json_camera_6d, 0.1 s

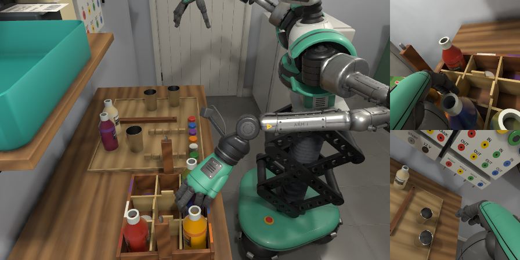R -9 -391 1007, 1 81 58, -99 -9 14, 96, tips 15 -12 123, 21 106 124, 4 106 125, -13 107 122, -28 104 102. L -2 162 671, -16 69 71, 70 -42 57, 63, tips 15 -8 124, 24 -86 125, 6 -86 125, -10 -40 65, -21 -39 60. Base. Camera 641, 0 -81 -58
{"right": {"position": [-0.009, -0.391, 1.007], "rotation": [-0.167, 0.577, -0.800, -0.986, -0.092, 0.139], "gripper": 0.096, "thumb": [0.015, -0.012, 0.123], "index": [0.021, 0.106, 0.124], "middle": [0.004, 0.106, 0.125], "ring": [-0.013, 0.107, 0.122], "little": [-0.028, 0.104, 0.102]}, "left": {"position": [-0.002, 0.162, 0.671], "rotation": [-0.693, -0.592, 0.412, 0.702, -0.423, 0.573], "gripper": 0.063, "thumb": [0.015, -0.008, 0.124], "index": [0.024, -0.086, 0.125], "middle": [0.006, -0.086, 0.125], "ring": [-0.010, -0.040, 0.065], "little": [-0.021, -0.039, 0.060]}, "base": [0.000, 0.000, 0.000]}

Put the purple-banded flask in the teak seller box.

{"right": {"position": [-0.009, -0.391, 1.007], "rotation": [-0.167, 0.576, -0.800, -0.986, -0.092, 0.139], "gripper": 0.096, "thumb": [0.015, -0.012, 0.123], "index": [0.021, 0.106, 0.124], "middle": [0.004, 0.106, 0.125], "ring": [-0.013, 0.107, 0.122], "little": [-0.028, 0.104, 0.102]}, "left": {"position": [-0.002, 0.138, 0.654], "rotation": [-0.692, -0.592, 0.412, 0.702, -0.423, 0.572], "gripper": 0.063, "thumb": [0.015, -0.008, 0.124], "index": [0.024, -0.086, 0.125], "middle": [0.006, -0.085, 0.125], "ring": [-0.010, -0.040, 0.066], "little": [-0.021, -0.039, 0.060]}, "base": [0.000, 0.000, 0.000]}
